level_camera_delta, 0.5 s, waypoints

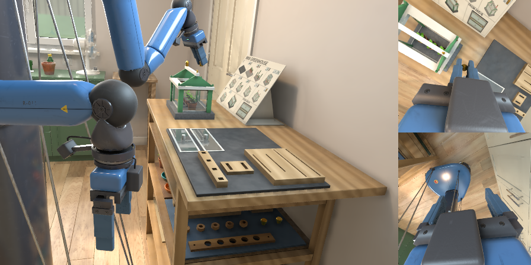R -125 348 466, 0 100 0, -5 0 -100, 94. L 22 132 1254, 40 87 30, 60 -1 -80, 15. Base. Camera 393, 3 33 94, 100 -8 0

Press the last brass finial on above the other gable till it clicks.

R500500500500500500500 L485497564501486500485 B500500500
